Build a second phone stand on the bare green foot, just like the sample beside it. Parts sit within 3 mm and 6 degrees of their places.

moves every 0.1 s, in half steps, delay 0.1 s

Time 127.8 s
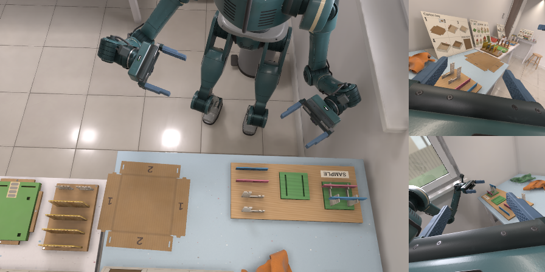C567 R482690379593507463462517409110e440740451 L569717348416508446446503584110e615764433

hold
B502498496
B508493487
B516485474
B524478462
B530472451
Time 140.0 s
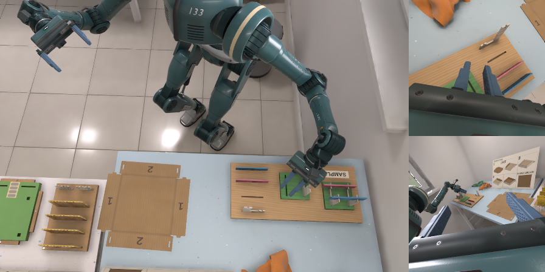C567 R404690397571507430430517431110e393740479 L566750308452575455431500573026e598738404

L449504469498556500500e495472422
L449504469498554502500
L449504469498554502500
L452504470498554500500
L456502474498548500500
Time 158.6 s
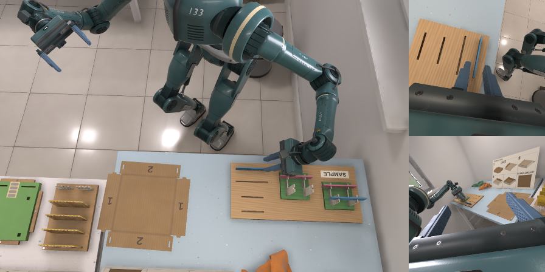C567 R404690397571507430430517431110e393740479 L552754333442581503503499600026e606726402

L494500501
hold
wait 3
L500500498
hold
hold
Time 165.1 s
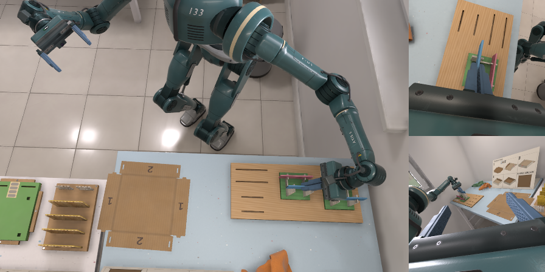C567 R404690397571507430430517431110e393740479 L582749312442581503503498600003e605715384

L500510500500500502500
L498510500
L494508501
L492506500
L492506500
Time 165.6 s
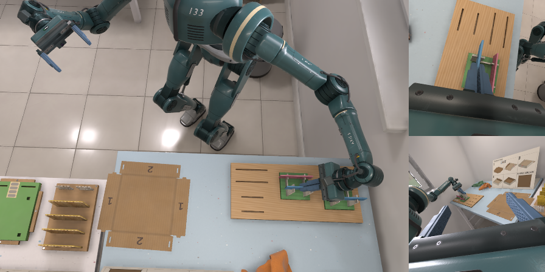C567 R404690397571507430430517431110e393740479 L581752312441581503503498600003e605716385

L494506501
L496506501
hold
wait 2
L500500500500500500500
hold
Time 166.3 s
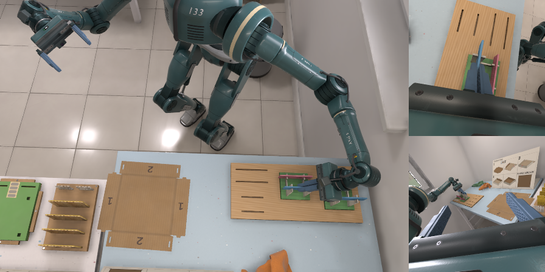C567 R404690397571507430430517431110e393740479 L580753312441581503503499600003e605717385

hold
hold
L500502500500500500533
hold
hold
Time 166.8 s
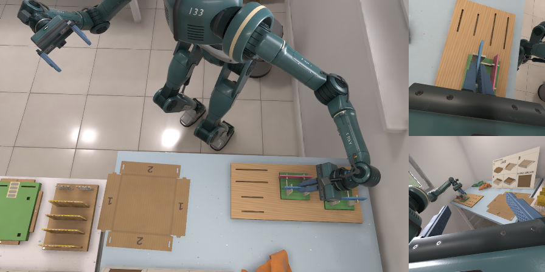C567 R404690397571507430430517431110e393740479 L580753312441581503503499600011e605717385

hold
hold
hold
L500494500
L500478500
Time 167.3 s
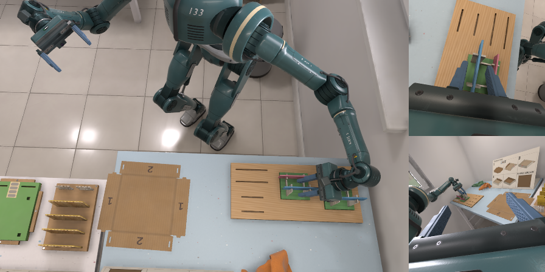C567 R404690397571507430430517431110e393740479 L580753312441581503503499600036e605717385

L501462504
L502448512
L505440526
L511440545502502500500
L512446555e515498536
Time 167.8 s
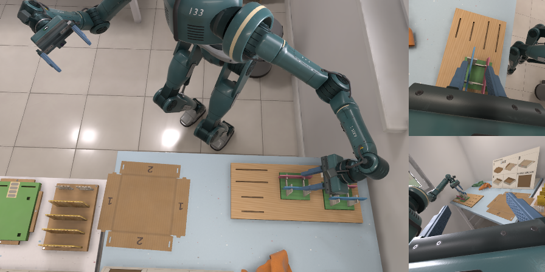C567 R404690397571507430430517431110e393740479 L581740316441581503503499600036e606715386

L510458551e517492537
L507470539500500500500
hold
L501496504
hold
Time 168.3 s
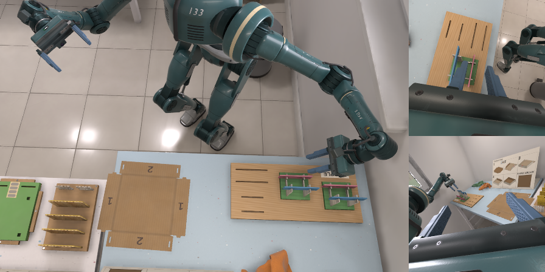C567 R404690397571507430430517431110e393740479 L583732326441581503503498600036e609715394

hold
hold
hold
hold
hold
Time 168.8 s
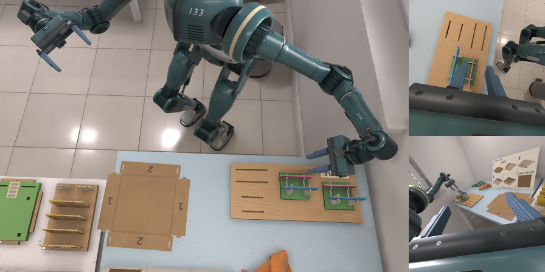C567 R404690397571507430430517431110e393740479 L583732326441581503503498600036e609715393

hold
hold
hold
hold
hold
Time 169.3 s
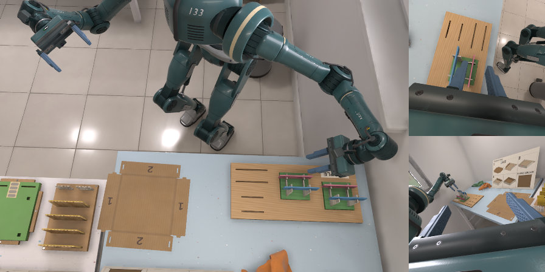C567 R404690397571507430430517431110e393740479 L583732326441581503503498600036e609715393

done
